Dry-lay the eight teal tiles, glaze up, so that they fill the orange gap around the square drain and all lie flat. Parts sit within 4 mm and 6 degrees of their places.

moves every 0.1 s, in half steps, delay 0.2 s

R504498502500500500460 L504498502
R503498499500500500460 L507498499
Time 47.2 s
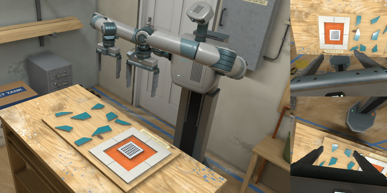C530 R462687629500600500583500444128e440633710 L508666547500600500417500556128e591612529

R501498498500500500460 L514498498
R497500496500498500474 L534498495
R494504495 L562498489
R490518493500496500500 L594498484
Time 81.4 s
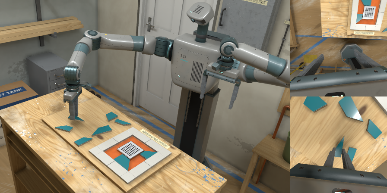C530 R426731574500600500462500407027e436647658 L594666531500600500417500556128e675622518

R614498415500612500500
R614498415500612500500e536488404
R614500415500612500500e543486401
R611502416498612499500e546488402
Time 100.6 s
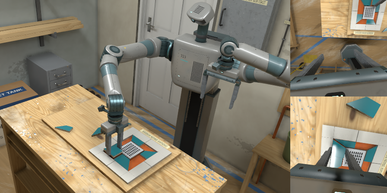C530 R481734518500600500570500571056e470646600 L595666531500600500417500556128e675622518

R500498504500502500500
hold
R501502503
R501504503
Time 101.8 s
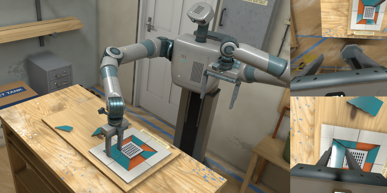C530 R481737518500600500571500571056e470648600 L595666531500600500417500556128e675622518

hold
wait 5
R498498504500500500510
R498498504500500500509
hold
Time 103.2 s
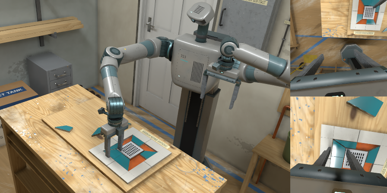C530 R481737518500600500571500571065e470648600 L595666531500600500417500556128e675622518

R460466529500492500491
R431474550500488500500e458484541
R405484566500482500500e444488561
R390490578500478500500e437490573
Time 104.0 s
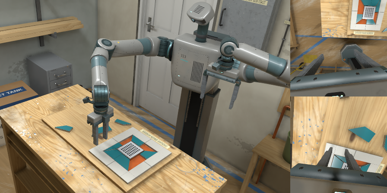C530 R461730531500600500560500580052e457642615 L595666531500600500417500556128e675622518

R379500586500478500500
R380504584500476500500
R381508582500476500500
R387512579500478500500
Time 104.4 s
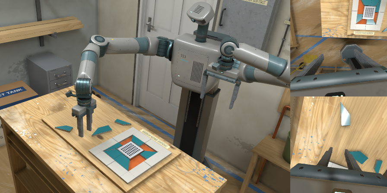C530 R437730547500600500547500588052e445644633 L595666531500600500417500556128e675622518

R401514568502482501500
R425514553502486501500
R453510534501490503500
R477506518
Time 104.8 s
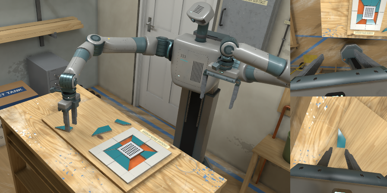C530 R418733560501600500535500594052e441648641 L595666531500600500417500556128e675622518

R494502508499498502500
R501500503
hold
hold
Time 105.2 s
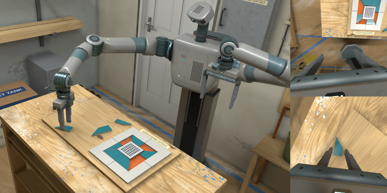C530 R413734563500600500532500595052e440649643 L595666531500600500417500556128e675622518

hold
hold
R504498500
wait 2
R502498501
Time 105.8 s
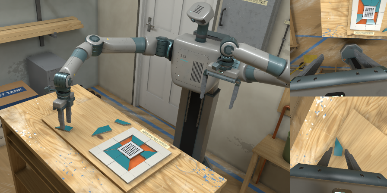C530 R414734563500600500532500595052e440649643 L595666531500600500417500556128e675622518

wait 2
R502502501
R502506501
R504514502
R503518504
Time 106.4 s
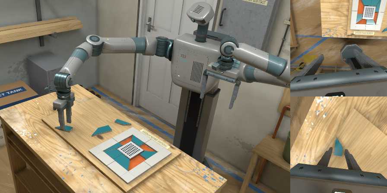C530 R414735563500600500532500595052e440649643 L595666531500600500417500556128e675622518

R501516503
R501512503
hold
hold
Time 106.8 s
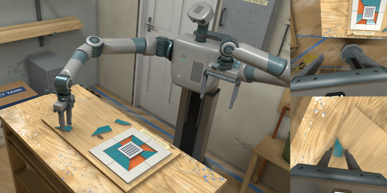C530 R414738563500600500532500595052e440651642 L595666531500600500417500556128e675622518

hold
R502498501500500500479
hold
hold
R501498503
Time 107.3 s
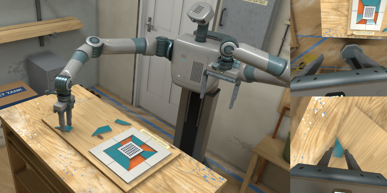C530 R414738563500600500532500595037e440651642 L595666531500600500417500556128e675622518

hold
R501498503500500500493
R501498503500500500504
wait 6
R501498503
hold
hold
R501488503
R501476503
R504464502
R507460499500496500500
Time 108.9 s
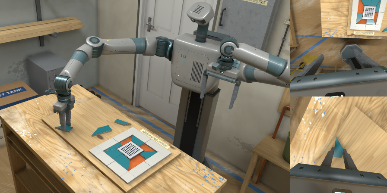C530 R414738563500600500532500595037e440650642 L595666531500600500417500556128e675622518

R525466495500484500500e505480496
R547476488500468500500e506482489
R581488479500442500500e506486488
R609492469500422500500e509490478
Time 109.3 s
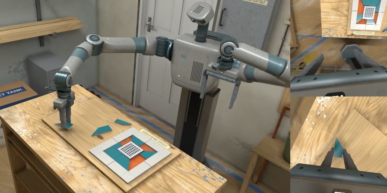C530 R416732563500600500527500596037e440646643 L595666531500600500417500556128e675622518

R632496463500408500500
R640496460501402498500
R643498459501398498500
R643498459501398498500
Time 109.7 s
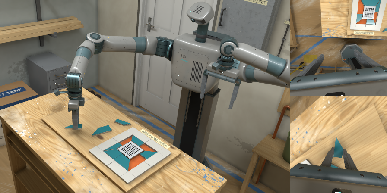C530 R434731557499600500481500598037e442644640 L595666531500600500417500556128e675622518

R642498461499398497500
R642498461498398499500e532498438
R644500462499398497500
R643500459500398500500
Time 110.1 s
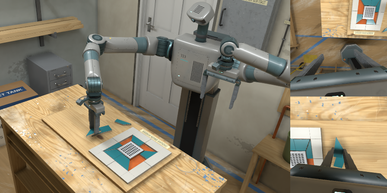C530 R459731550500600500428500569037e446644631 L595666531500600500417500556128e675622518

R643500459501398498500
R642502461500398500500
R642506461498398499500
R640506460498398499500
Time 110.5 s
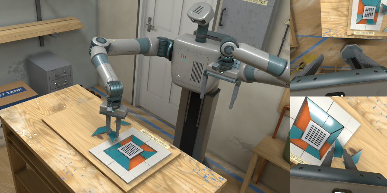C530 R484731542500600501401500514037e454645618 L595666531500600500417500556128e675622518

R637508463499402497500e568514421
R628508465501408498500e570514426
R602506472500426500500e560510441
R573506482498446499500e545510458
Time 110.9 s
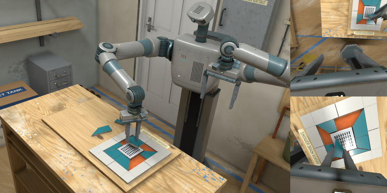C530 R505733536500600500408500461037e463646607 L595666531500600500417500556128e675622518

R539502491498470499500e526508475
hold
R504500502
hold
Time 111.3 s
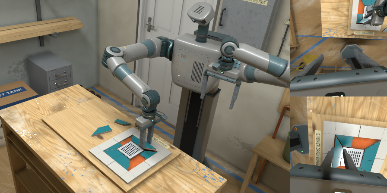C530 R520734531500600500429500430037e471647599 L595666531500600500417500556128e675622518

hold
hold
hold
hold
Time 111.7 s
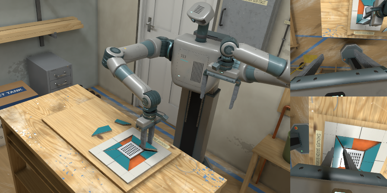C530 R520734531500600500429500429037e471648599 L595666531500600500417500556128e675622518

hold
R498496504
hold
hold
R498498504
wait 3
R498502504
R498504504
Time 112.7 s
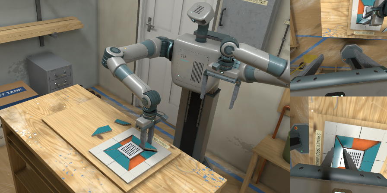C530 R520734532500600500429500429037e471648599 L595666531500600500417500556128e675622518

R498508504
R499508502
R499510502
R501508503
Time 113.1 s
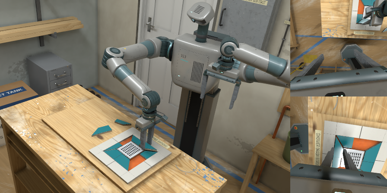C530 R520736532500600500429500429037e471648599 L595666531500600500417500556128e675622518

R500506504
R500502504
hold
hold
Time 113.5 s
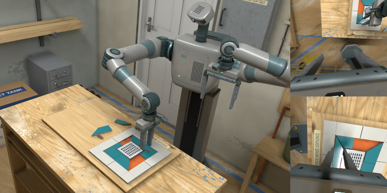C530 R520737532500600500429500429037e471649599 L595666531500600500417500556128e675622518

R499498502500500500510
R499498502500500500509
hold
hold
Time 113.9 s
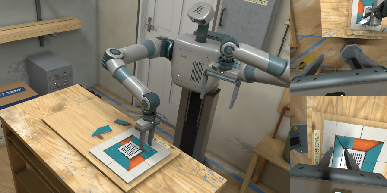C530 R520737532500600500429500429046e471649599 L595666531500600500417500556128e675622518

R501496503
R501488503
R499478506500500500496
R492468516500498500500
R481464533500494500500
R460468565500488500500
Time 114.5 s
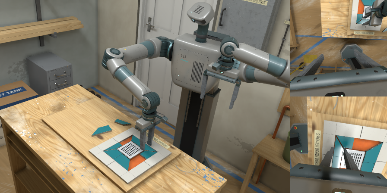C530 R520736532500600500429500429042e471649599 L595666531500600500417500556128e675622518

R439476595500484500500
R423488618500480500500
R416494632500478500500
R413498637500476500500e412494626
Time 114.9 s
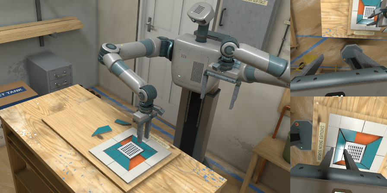C530 R513731543500600500434500424042e459644611 L595666531500600500417500556128e675622518

R413500637502476501500e422494628
R416506635503476499500e432496631
R423512627503478499500e439510630
R437516603503482499500e456512606
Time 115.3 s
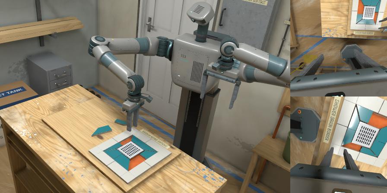C530 R499730563500600499444499417042e448643628 L595666531500600500417500556128e675622518

R454518575502486501500
R474516541
R488510519
hold
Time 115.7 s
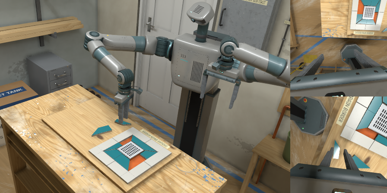C530 R487733583500600499455499411042e438645650 L595666531500600500417500556128e675623518

R501500503
hold
hold
hold
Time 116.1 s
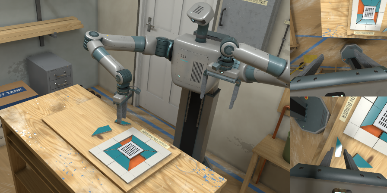C530 R486734584500600500456500410042e438645651 L595666531500600500417500556128e675623518

hold
R503498499
hold
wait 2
R501502503
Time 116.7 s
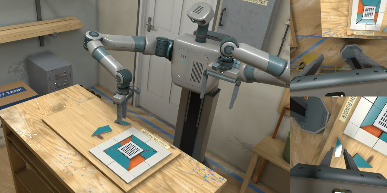C530 R486734584500600500456500410042e438645650 L595666531500600500417500556128e675623518

R501508503
R501514503
R501518503
R501518503
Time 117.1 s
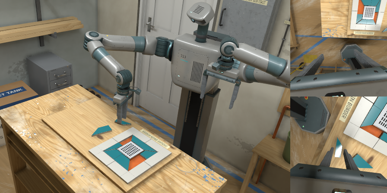C530 R486736584500600500456500410042e438646650 L595666531500600500417500556128e675623518

R501514503
hold
hold
hold
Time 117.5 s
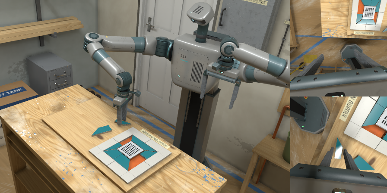C530 R486738584500600500456500410042e438648650 L595666531500600500417500556128e675623518

R501498503500500500479
hold
hold
hold
hold
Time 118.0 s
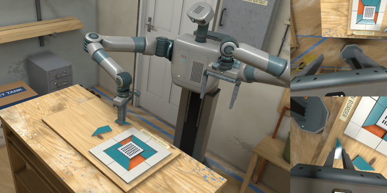C530 R486738584500600500456500410027e438648650 L595666531500600500417500556128e675623518

R500498500500500500493
hold
R500498500500500500504
R501498503
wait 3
R502488501
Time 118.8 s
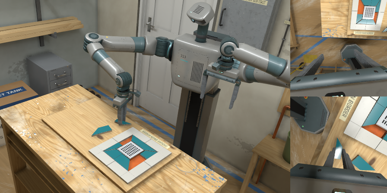C530 R486738584500600500456500410027e438648650 L595666531500600500417500556128e675623518

R502476501
R502466501
R501462498500496500500
R505468482500482500500
R510478460500464500500
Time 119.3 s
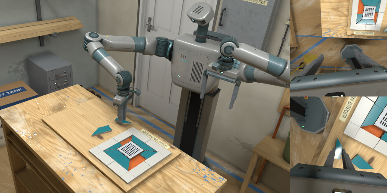C530 R486735584500600500456500410027e438646650 L595666531500600500417500556128e675623518

R516488430500438500500e524492432
R521494403500414500500e532498413
R524496384498398499500e545500397
R528500377498392499500
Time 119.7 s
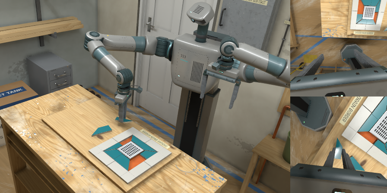C530 R488731576500600501479501402027e442644641 L595666531500600500417500556128e675622518

R527504379497392501500
R525508387497398501500
R520512409497416501500
R515514436497440501500
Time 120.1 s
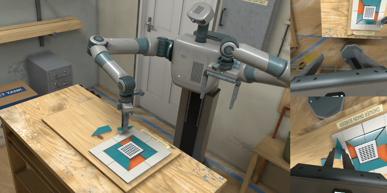C530 R493732554500600501542501409027e450646623 L595666531500600500417500556128e675623518

R507512465497466501500
hold
hold
R501500503
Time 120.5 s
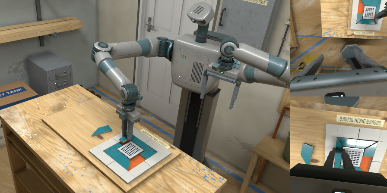C530 R495734543500600500570500429027e455649616 L595666531500600500417500556128e675623518

R501500503500500500500
hold
hold
hold
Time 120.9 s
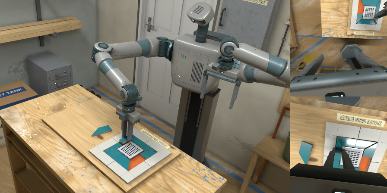C530 R495734543500600500571500429027e455649616 L595666531500600500417500556128e675623518

R499500502
R497502501
R497506501
R499508502
R499510502
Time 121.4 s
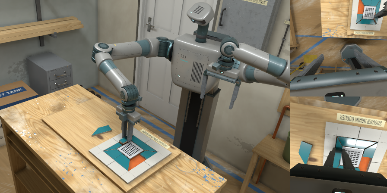C530 R495735543500600500571500429027e455650616 L595666531500600500417500556128e675623518

R499508502
R499506502
R501504503
hold
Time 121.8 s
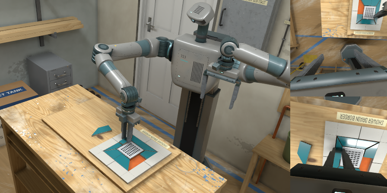C530 R495737542500600500571500429027e455651616 L595666531500600500417500556128e675623518

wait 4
R498498504
hold
hold
hold
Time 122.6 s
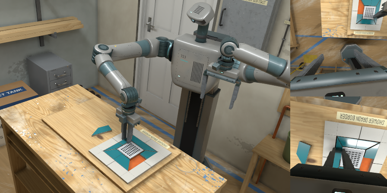C530 R495737542500600500571500429027e455651616 L595666531500600500417500556128e675623518

R500498504500500500510
R500498504500500500509
hold
R499498502
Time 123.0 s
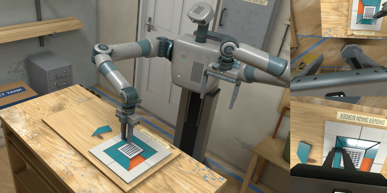C530 R495737543500600500571500429036e455651616 L595666531500600500417500556128e675623518

R499496502
R499488502
R498476504500500500526
R490466511500502500500
R476464519500506500500
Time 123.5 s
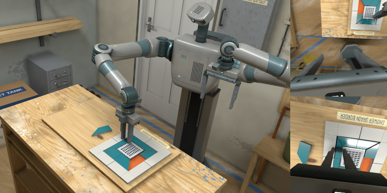C530 R495736543500600500571500429047e455650616 L595666531500600500417500556128e675623518

R450470535500512500500e471482543
R425478549500518500500e462482559
R404488563500522500500
R394496569500524500500
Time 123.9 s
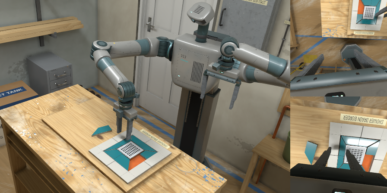C530 R488731547500600500566500425062e451646622 L595666531500600500417500556128e675622518

R393504571500524500500
R400510567500522500500
R419516555500518500500
R443518540500514500500
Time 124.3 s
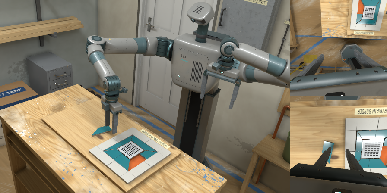C530 R469731559500600500555500416062e442647638 L595666531500600500417500556128e675622518

R470514523
R487510511
hold
hold
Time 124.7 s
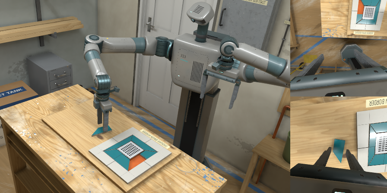C530 R462734564500600500550500413062e440649645 L595666531500600500417500556128e675622518

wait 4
R502498501
hold
hold
R502502501
R502506501
R502514501
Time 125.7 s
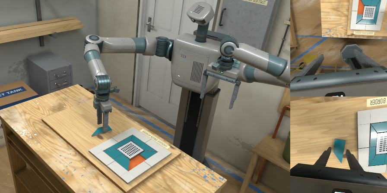C530 R462734564500600500550500413062e440649644 L595666531500600500417500556128e675622518

R499518502
R499518502
R499512502
R501506503
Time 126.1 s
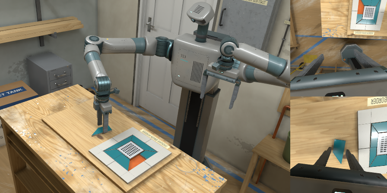C530 R462737564500600500550500413062e440651644 L595666531500600500417500556128e675622518

hold
hold
R501498503500500500479
hold
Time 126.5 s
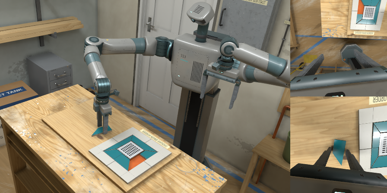C530 R462738564500600500550500413062e440651644 L595666531500600500417500556128e675622518

hold
hold
R501498503500500500492
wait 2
R501488503
R502476501
R502464501e504480493
